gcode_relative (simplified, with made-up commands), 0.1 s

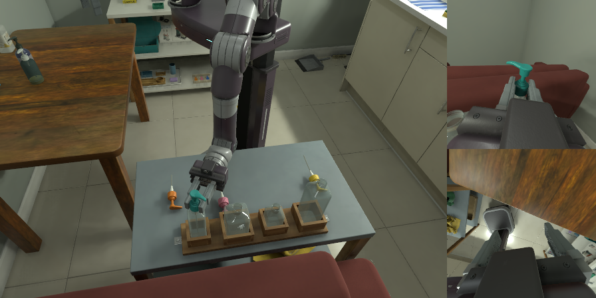R 345 -406 369, 0 0 -100, 0 -100 0, 94. L 544 452 176, 88 47 -2, 47 -89 -1, 27. Camera 765 790 789, -48 -51 -72, -73 68 0

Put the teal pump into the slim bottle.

T2 G91 G1 X0.5 Y0.0 Z-0.9 A-0.2 B0.6 C0.0 S17.1
